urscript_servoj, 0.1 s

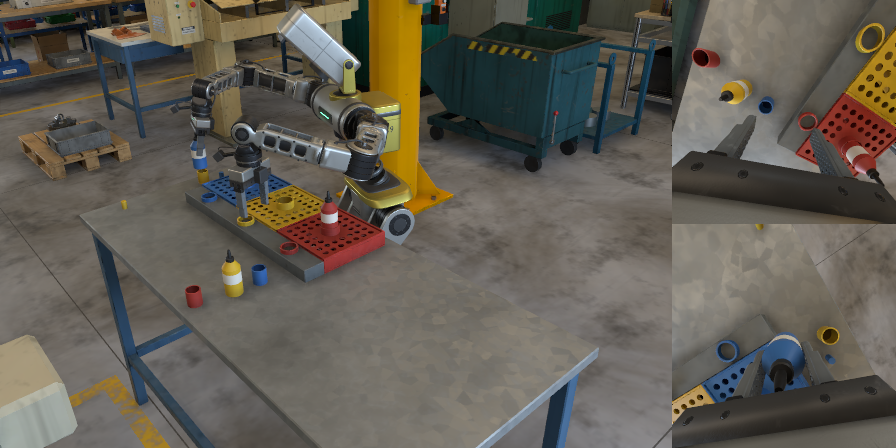R joints 106 47 -96 99 -88 86 -127, 498 -216 164, 21 0 -98, -2 -100 0, 47. L joints 101 62 -83 89 -85 108 -26, 454 366 202, 0 0 -100, -81 -58 0, 75. Torso joints 374. Base. Camera 757 1774 904, -31 -82 -47, -93 37 -4
servoj([1.8464, 0.8264, -1.6795, 1.7269, -1.5437, 1.5030, -2.2204]) # right
rq_move(145) # right
servoj([1.7713, 1.0865, -1.4407, 1.5526, -1.4785, 1.8802, -0.4597]) # left
rq_move(80) # left
set_torso([0.374])
set_base([0.000, 0.000, 0.0000])

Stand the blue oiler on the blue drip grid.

servoj([1.8565, 0.8331, -1.6629, 1.8802, -1.5372, 1.5160, -2.0992]) # right
rq_move(159) # right
servoj([1.7712, 1.0873, -1.4407, 1.5539, -1.4788, 1.8799, -0.4594]) # left
